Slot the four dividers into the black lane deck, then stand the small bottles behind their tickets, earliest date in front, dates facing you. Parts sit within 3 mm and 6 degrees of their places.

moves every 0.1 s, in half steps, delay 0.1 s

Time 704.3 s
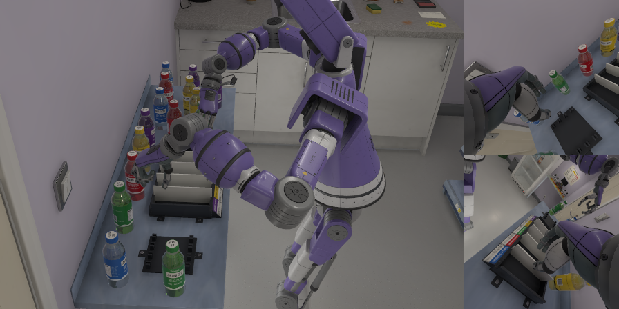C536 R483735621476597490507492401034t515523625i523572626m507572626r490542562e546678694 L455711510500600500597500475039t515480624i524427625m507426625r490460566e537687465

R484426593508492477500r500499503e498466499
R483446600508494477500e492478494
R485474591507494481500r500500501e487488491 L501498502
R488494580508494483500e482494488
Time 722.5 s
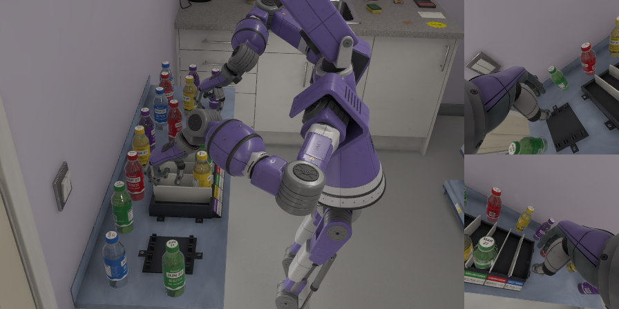C536 R488715615498600500403499524038t515520625i524573625m506574625r490540566e535655682 L462712514500600499600500493039t515480624i524426625m507426625r490460566e542674462

R513488627e610520580 L518520390502534501500
R511488627e616524569 L517520384501536502500
R512490623e610528554 L516524388501534502500
R512490608500500500500e597524536 L514524405501530502500
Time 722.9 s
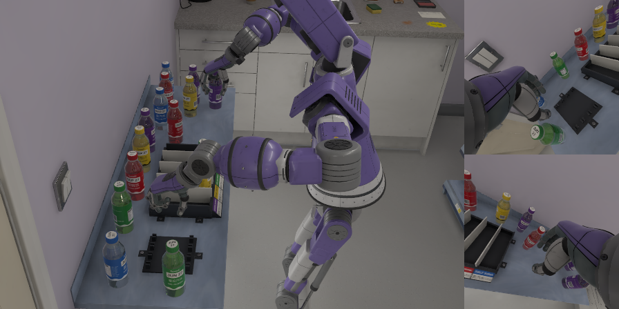C536 R491712646500600500403500524038t515520625i524573625m506574625r490540566e559660700 L467717488499600500593501464039t515480624i524426625m507426625r490460566e559657460

R511494594 L512528422500528500500
R507494564 L509520448498520501500
R503500536 L505516472498512501500
R501500518 L503508487
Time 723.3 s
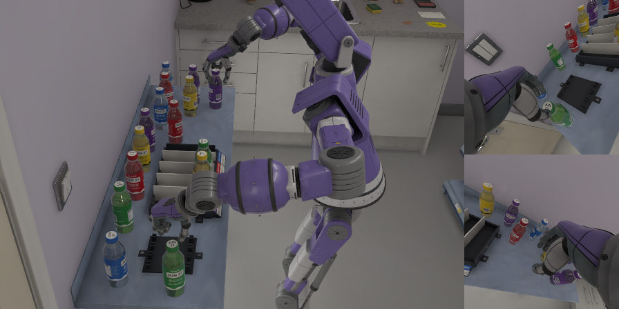C536 R493711664500600500403500524038t515520625i524573625m506574625r490540566e576664706 L470722473498600501586502448039t515480624i524426625m507426625r490460566e562661459

hold
R500500500 L500500500
hold
hold
L500510500
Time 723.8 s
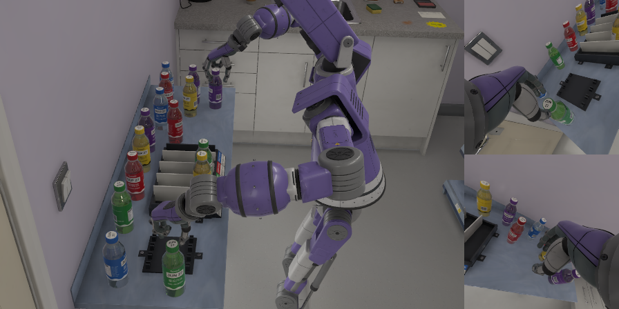C536 R493711665500600500403500524038t515520625i524573625m506574625r490540566e577665706 L470722472499600501585502447039t515480624i524426625m507426625r490460566e562661459

L500518500
L500524500
L500526500t500497500i500503500m500503500
L500522500t500494500i500505500m500505500
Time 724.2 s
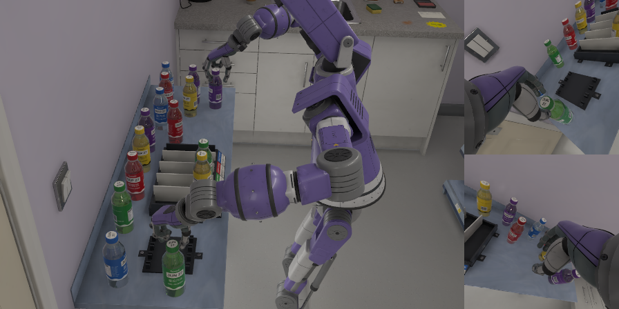C536 R493711665500600500403500524038t515520625i524573625m506574625r490540566e577665706 L470726472499600501585502447039t515480624i524427625m507426625r490460566e561662459

L500516500i500505500
L500508500t500496500i500505500m500505500
L500504500t500496500i500500499m500505500
Li500499500m500505500
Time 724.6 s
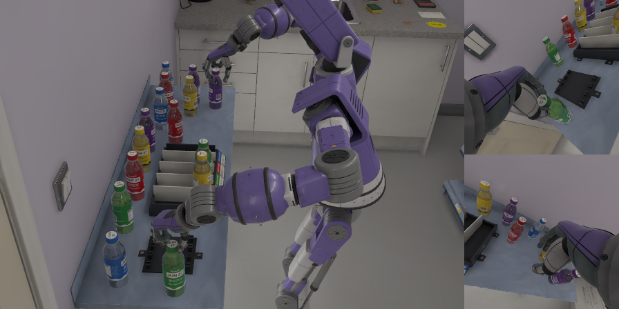C536 R493711665500600500403500524038t515520625i524573625m506574625r490540566e577665706 L470729472498600501585502447028t515475624i524432626m507431625r490460566e560663459

Lt500496499i500503499m499501499r500500499
Lt501489497i499507499m499505498r500500497
hold
Lt501488497i499507499m500506498r500500497
Lt501488497m500507498r500500497
Lt501486496i499509498m500508497r500500497
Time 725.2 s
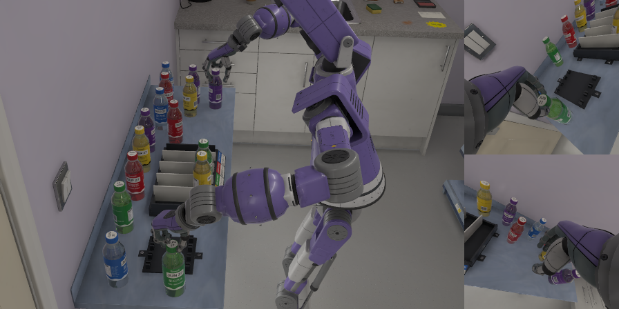C536 R493711665500600500403500524038t515520625i524573625m506574625r490540566e577665706 L470729472499600501585502447025t515472624i524432625m506432625r490460563e560663459

Lr500500497e501516498
Lt501485496r500500497e505526497
Le505526497
Lr500499497e505526497
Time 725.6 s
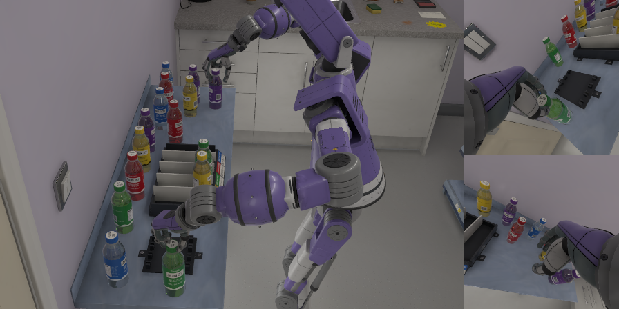C536 R493711665500600500403500524038t515520625i524573625m506574625r490540566e577665706 L470729472499600501585502447025t515472624i524433625m506433625r490460560e561666459

Le503526497
L500502500e499524498
Lr500499499e504522499
Le504524499
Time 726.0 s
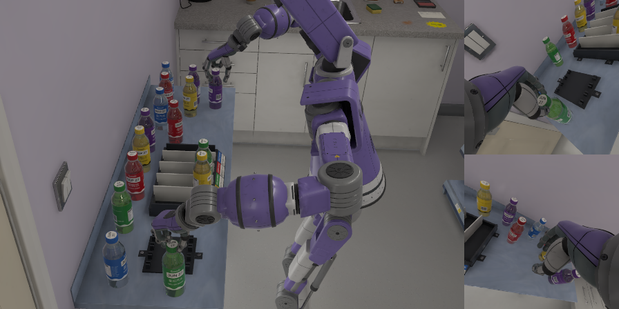C536 R493711665500600500403500524038t515520625i524573625m506574625r490540566e577665706 L470729472498600501585502447025t515472624i524433625m506433625r490459557e562671458

Le504526499
Lt502482494i499510497m500509497r500498499e502526499
Le498528501
Le498524501
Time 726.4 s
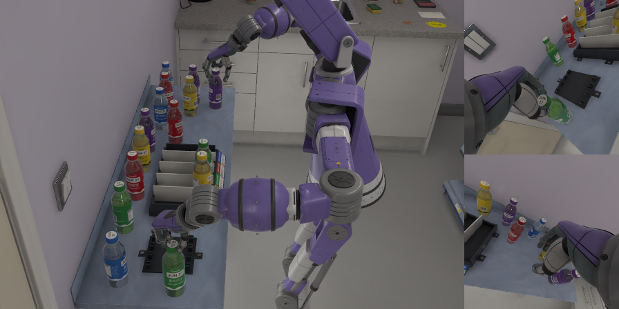C536 R493711665500600500403500524038t515520625i524573625m506574625r490540566e577665706 L470729472498600501585502447025t515472624i524433625m506433625r490458556e563676458

Lt502481494i498511497e502528501
Lm500510497
L500496500
L502486499
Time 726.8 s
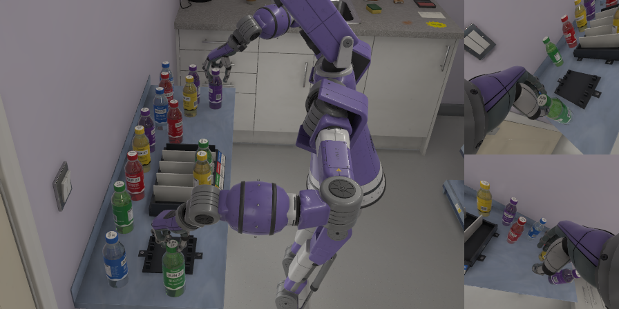C536 R493711665500600500403500524038t515520625i524573625m506574625r490540566e577665706 L469729472498600501585502447024t515472624i524433625m506433625r490457555e563681458

L500472500500498500500
L499450502500494500500
L500426506500490500500
L500412515500486500500
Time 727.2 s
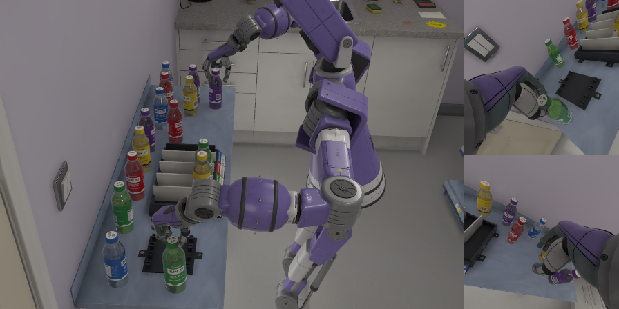C536 R493711665500600500403500524038t515520625i524573625m506574625r490540566e577665706 L470724472499600500586501449024t515472624i524433625m507433625r490457555e563681458

L500408531500480500500
L499416552500478500500e482496501
L500428577500476500500
L499442598502474499500
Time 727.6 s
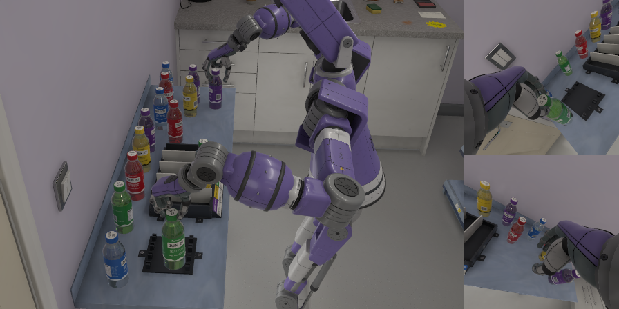C536 R493711665500600500403500524038t515520625i524573625m506574625r490540566e577665706 L470705479499600500592501461024t515472624i524433625m507433625r490457555e561680458

L500456616501474498500
L500460624502474499500
L501462628502474499500
L501464626502474499500
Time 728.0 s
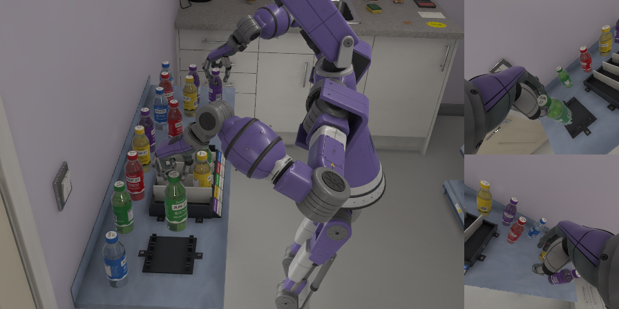C536 R493711665500600500403500524038t515520625i524573625m506574625r490540566e577665706 L469695503499600500598501480024t515472624i524433625m507433625r490457555e552675459

L499464629502474499500
L499464627500472500500e385446560
L501464626499472498500e388434576
L501464628500474500500e392432593
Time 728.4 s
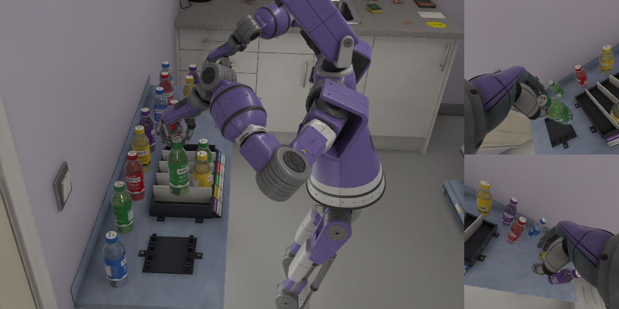C536 R493711665500600500403500524038t515520625i524573625m506574625r490540566e577665706 L469687530499600500600501500024t515472624i524433625m507433625r490457555e529666468

L501468628502474499500e402436607
L501476626502474499500e420432619
L501488628500474500500e440420626
L501502620500474500500e467416623
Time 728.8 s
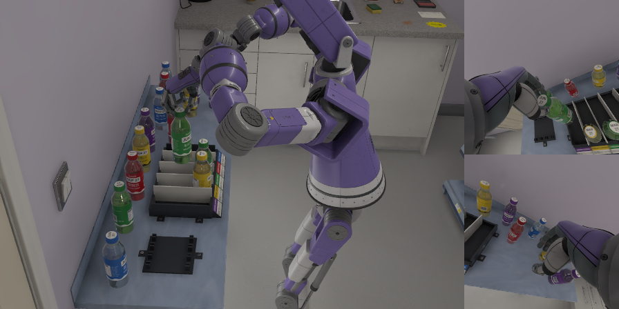C536 R493711665500600500403500524038t515520625i524573625m506574625r490540566e577665706 L469681558499600500598501521024t515472624i524433625m507433625r490457555e507651491

L502524609500474500500e480428619
L500548587500474500500e484458602
L499576560502474501500e478494582
L499598533502474501500e470528560
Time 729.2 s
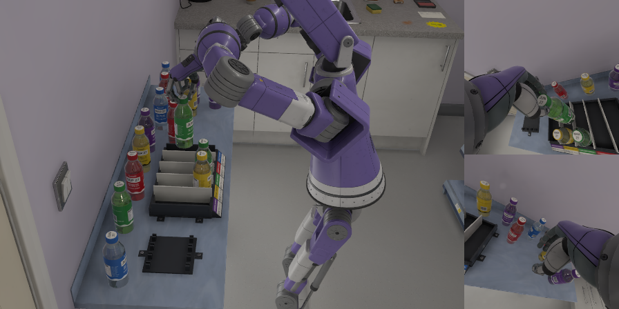C536 R493711665500600500403500524038t515520625i524573625m506574625r490540566e577665706 L469686581499600499592501540024t515472624i524433625m507433625r490457555e501637516

L500612515500474500500e469544548
L502614506500476500500e471552539
L502608501500478500500e475554531
L502592499502482499500e480548526
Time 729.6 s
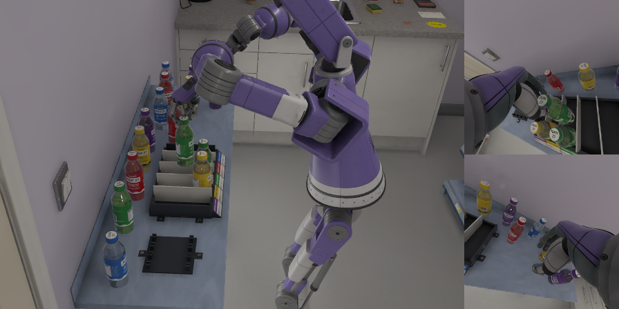C536 R493711665500600500403500524038t515520625i524573625m506574625r490540566e577665706 L469710586499600499582502557024t515472624i524433625m507433625r490457555e495645528

L500570500502488499500e487536520
L500548500500492500500
L500526500
L500512500
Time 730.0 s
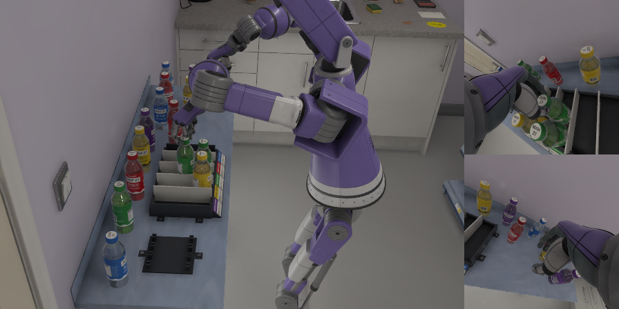C536 R493711665500600500403500524038t515520625i524573625m506574625r490540566e577665706 L469726586499600499576501565024t515472624i524433625m507433625r490457555e491654532

L502506499
L500504500t501488497i499507498m500506498
L499504498t500498500i500501500m500501500
L499504498t500501500i500499500m500499500
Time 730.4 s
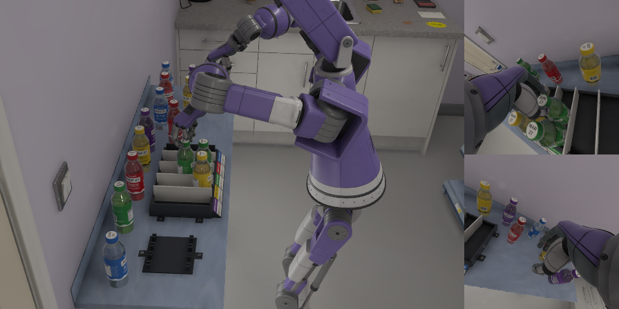C536 R493711665500600500403500524038t515520625i524573625m506574625r490540566e577665706 L469728586499600499576501565024t515472624i524433625m507433625r490457555e491655533

Lt500501500i500498500m500498500
Lt500501500i500497500m500497500
L500502500t500502500i500497500m500497500
Lt500505500i500495500m500495500r500501503
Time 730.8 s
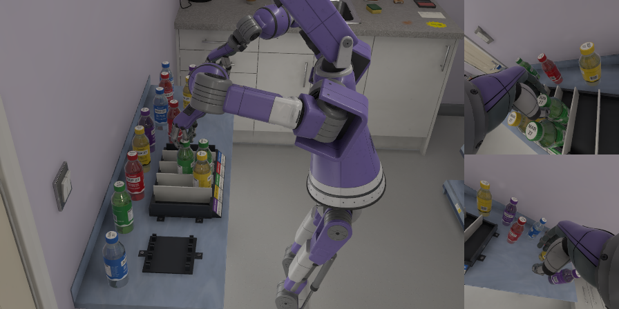C536 R493711665500600500403500524038t515520625i524573625m506574625r490540566e577665706 L469729586499600499576501565029t515475624i524431625m507432625r490457555e491655533

Lt500505500r500503506
Lt500505500r500502507
Lt500502500r500502506
Lr500501505
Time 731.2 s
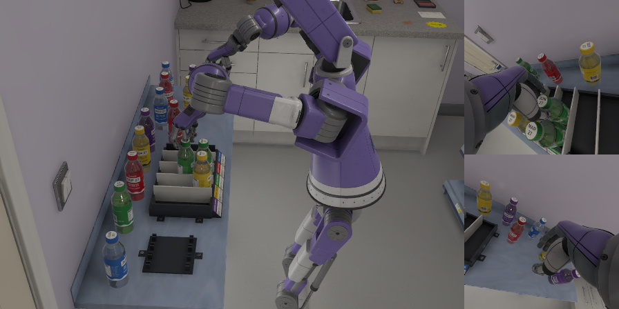C536 R493711665500600500403500524038t515520625i524573625m506574625r490540566e577665706 L469729586499600499576501565039t515480624i524427625m507427625r490459561e491656533

L502498501t500499500
L505496503
L505494503t500495500i499504500m500504500r500500501
Lm500505500
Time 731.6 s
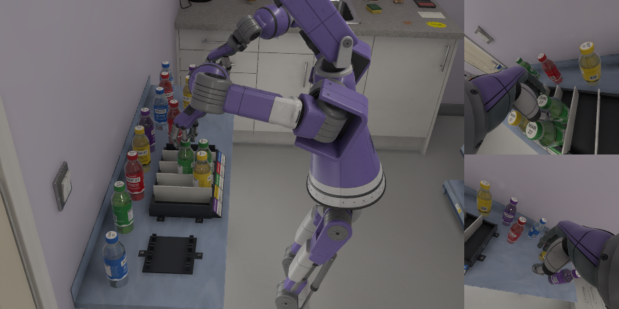C536 R493711665500600500403500524038t515520625i524573625m506574625r490540566e577665706 L469728586499600499576501565039t515481624i524426625m507427625r490460565e491655533

L501500502t500496500i500504500m500505500
Lt500496500i500504500m500505500
Li500504500m500505500
Lt500496500i500504500m500505500
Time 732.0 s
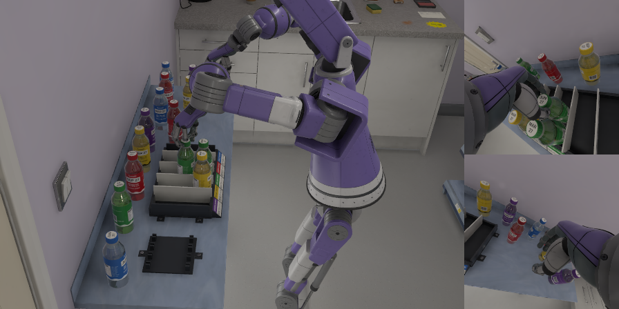C536 R493711665500600500403500524038t515520625i524573625m506574625r490540566e577665706 L469728587499600499576501565030t515476624i524431625m507432625r490460566e491655533

Lt500499500i500501500m500501500
Lt501490498i499504499m499504498r500499498
L500500500t501482495i499507498m499507497r500500497
L500496500t502479494i499509498m499510496
L499492498t502479494i499511497m500511496r500500497
L498492499r500500497
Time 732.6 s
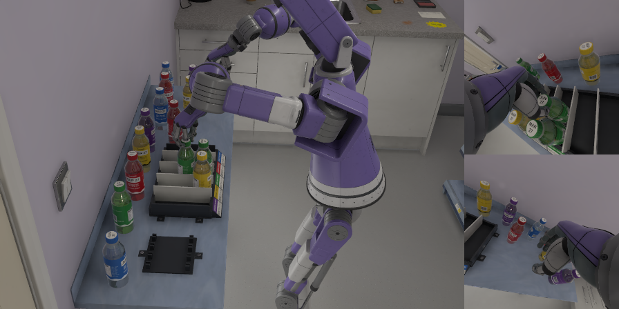C536 R493711665500600500403500524038t515520625i524573625m506574625r490540566e577665706 L469728587499600499576501565025t515473624i524433625m506434625r490460564e491655533

L497494497500502500500i498512497
L497498497r500500497
L497500497500502500500
L499502498500502500500
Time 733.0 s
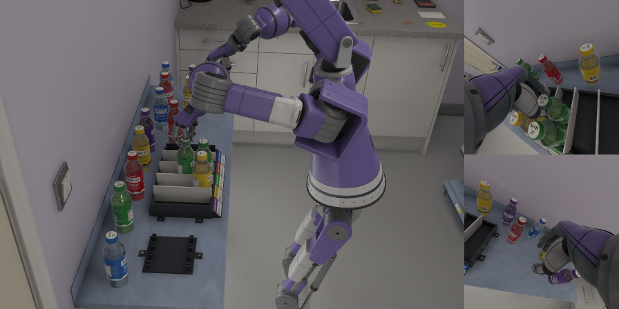C536 R493711665500600500403500524038t515520625i524573625m506574625r490540566e577665706 L469727586499600499577501564024t515473624i524433625m506435625r490460560e491655532

L500502500r500499498
L500504500
Lt501487497i499507498m500506498r500500499
L500504500t500498500i500501500m500501500r500501501
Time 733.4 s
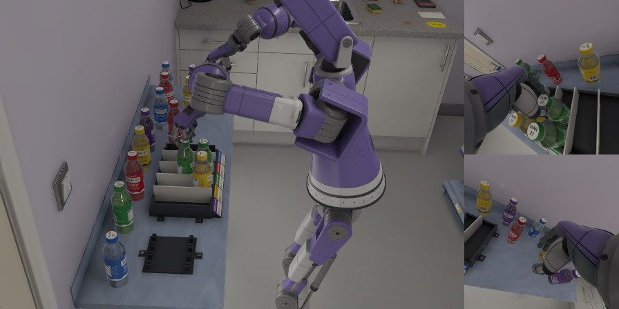C536 R493711665500600500403500524038t515520625i524573625m506574625r490540566e577665706 L469728586499600499577501564024t515473624i524433625m506435625r490459557e491655532

L500504500t500501500i500499500m500499500
Lt500501500i500498500m500498500
Lt500502500i500498500m500498500
Lt500502500i500497500m500497500
Lt500506500i500494500m500492500r500500502
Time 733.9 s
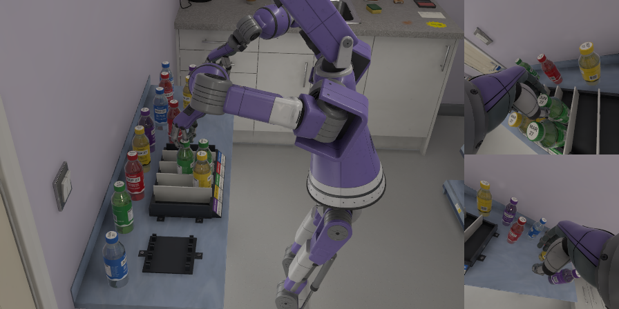C536 R493711665500600500403500524038t515520625i524573625m506574625r490540566e577665706 L469728586499600499577501564028t515475625i524431626m506433625r490460559e491656532

Lt500505500i500496500m500492500r500500505
Lt500503500m500495500r500500505
Lm500499500r500500505
Lm500501500
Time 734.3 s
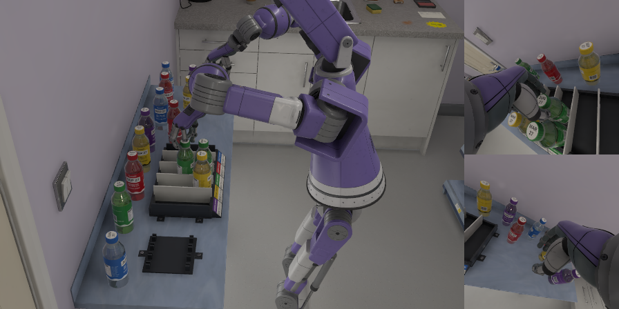C536 R493711665500600500403500524038t515520625i524573625m506574625r490540566e577665706 L469729586499600499577501564040t515480625i524426626m506425625r490460563e491656532

L500498500r500500502
L500490500
L497480497500504500500
L490468486500510500500
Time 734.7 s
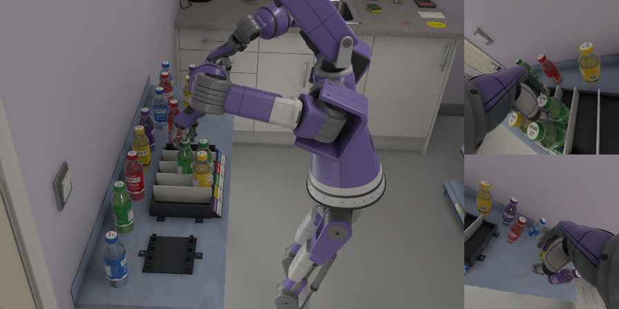C536 R493711665500600500403500524038t515520625i524573625m506574625r490540566e577665706 L469728586499600499577501564039t515480625i524426626m506426625r490460566e491655532

L480460470500520500500
L465460447500530500500e522476418
L456468421500538500500e532484388
L457478400502544499500e544500364
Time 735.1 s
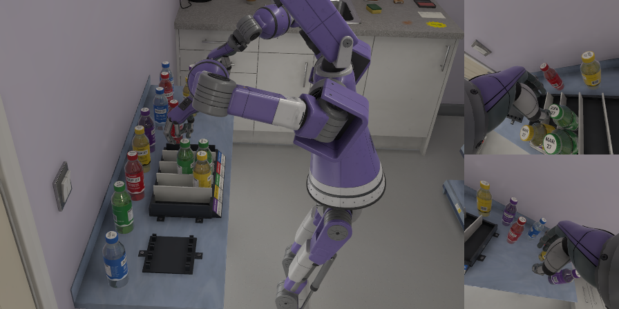C536 R493711665500600500403500524038t515520625i524573625m506574625r490540566e577665706 L464720579499600499586501552039t515480625i524426626m506426625r490460566e494651521

R501502502499502498500 L468486388502546499500e559516356
R500502515500506500500 L485484380500546500500e579528353
R499502533501516502500 L503482381501546502500e597540360
R498510563500528500500 L521488378500548500500e614560368
